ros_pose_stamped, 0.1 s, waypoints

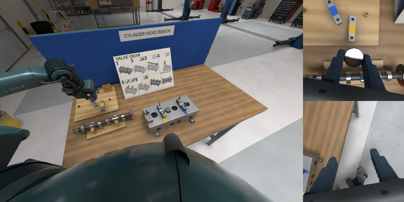R 376 -418 390, 28 -15 -95, -51 -86 -1, 58. L 410 389 188, 32 11 -94, 32 -95 0, 31. Base. Head 10 49. Camera 106 14 570, 65 12 -75, 18 -98 0
right_pose: {position: {x: 0.3760, y: -0.4178, z: 0.3897}, orientation: {x: 0.952, y: -0.261, z: 0.157, w: 0.037}}
right_gripper: {position: 0.0585}
left_pose: {position: {x: 0.4099, y: 0.3892, z: 0.1879}, orientation: {x: -0.973, y: -0.159, z: -0.167, w: 0.029}}
left_gripper: {position: 0.0314}
base: {forward: 0.0000, left: 0.0000, turn_left: 0.000}
head: {pan: 0.177, tilt: 0.849}

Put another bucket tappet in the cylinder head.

right_pose: {position: {x: 0.3759, y: -0.4176, z: 0.3893}, orientation: {x: 0.952, y: -0.259, z: 0.157, w: 0.037}}
left_pose: {position: {x: 0.4201, y: 0.3326, z: 0.2000}, orientation: {x: -0.981, y: -0.104, z: -0.164, w: 0.015}}
left_gripper: {position: 0.0000}
base: {forward: -0.0001, left: 0.0002, turn_left: 0.000}
